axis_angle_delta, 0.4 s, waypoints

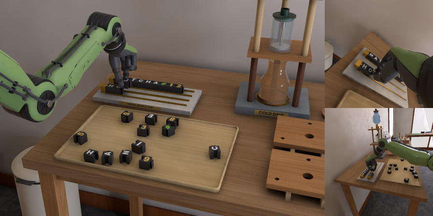R 671 -120 63, 2 -8 -100, 98 21 0, 10, tips 15 29 124, 15 63 125, 7 45 63, -10 43 56. Base. Camera -246 -778 596, 76 44 -49, 50 -87 0

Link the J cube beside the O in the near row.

position: 0.1 0.2 -0.1; rotation: -0.27 0.36 0.89 0.3; gripper: 0.0; thumb: 0.2 1.5 -0.5; index: 0.2 -1.4 -0.4; middle: 0.0 0.0 0.0; ring: 0.0 0.0 0.0
base: 0.0 0.0 0.0
